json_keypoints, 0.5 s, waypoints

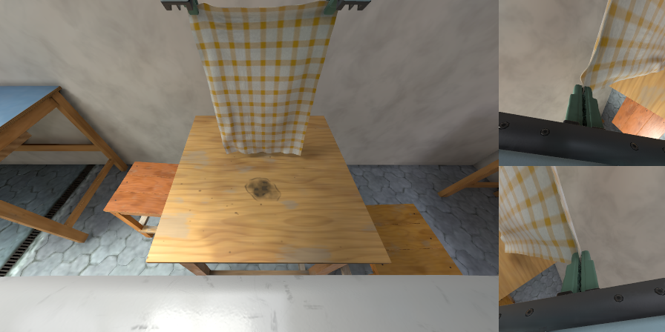R 666 -171 1242, 77 1 -64, 64 -1 77, 2. L 666 118 1242, 77 0 -64, -64 0 -77, 2. Base. Head 0 52. Camera 189 0 1305, 62 0 -78, 0 -100 0
{"right": {"points": [573.9, -172.1, 1319.5, 658.7, -171.0, 1233.9, 672.8, -171.1, 1250.7]}, "left": {"points": [574.3, 117.9, 1319.3, 659.0, 118.0, 1233.6, 673.3, 118.0, 1250.5]}, "base": [0.0, 0.0, 0.000], "head": [-0.001, 0.902]}

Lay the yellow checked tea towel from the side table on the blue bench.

{"right": {"points": [559.7, -173.0, 1310.0, 642.3, -172.0, 1222.3, 655.6, -172.1, 1237.1]}, "left": {"points": [561.0, 118.3, 1309.5, 642.2, 118.4, 1220.3, 658.9, 118.4, 1238.9]}, "base": [-0.1, 0.1, 0.000], "head": [-0.003, 0.900]}
